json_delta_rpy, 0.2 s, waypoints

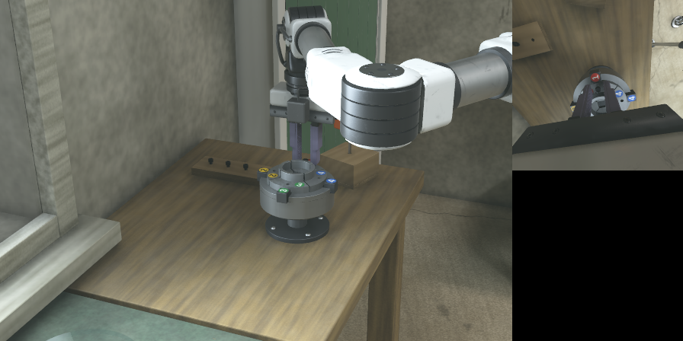R 593 -147 117, 0 0 -100, -90 43 0, 22. Base. Camera 695 1112 687, -1 -90 -43, -100 3 -3

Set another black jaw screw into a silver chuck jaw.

{"arm": {"position": {"x": 0.0, "y": 0.0, "z": 11.0}}}
